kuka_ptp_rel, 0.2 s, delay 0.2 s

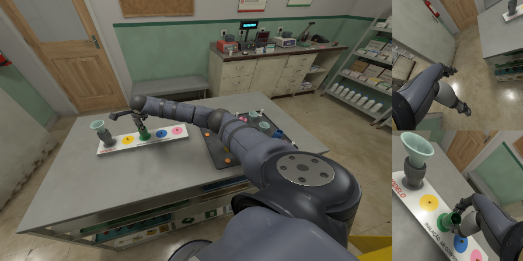R joints 65 29 -63 77 38 -73 48, 694 -175 100, 0 -1 -100, 100 -9 0, 31, tips 16 21 125, 24 67 126, 6 69 125, -10 43 56, -22 42 51. L joints -29 67 71 119 83 -97 7, 349 505 295, 0 0 -100, -100 0 0, 96, tips 15 12 123, 21 -106 124, 4 -106 125, -13 -107 122, -28 -104 102. Torso joints 737. Base. Head -41 45. Camera 112 -53 592, 54 -46 -70, -65 -76 0

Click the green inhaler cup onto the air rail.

R: PTP_REL {A1 -0.50, A2 -0.05, A3 -0.09, A4 -0.33, A5 -0.34, A6 0.62, A7 0.03}
R: GRIP(16.5)
L: PTP_REL {A1 -0.01, A2 0.00, A3 -0.04, A4 -0.08, A5 -0.02, A6 0.05, A7 -0.06}
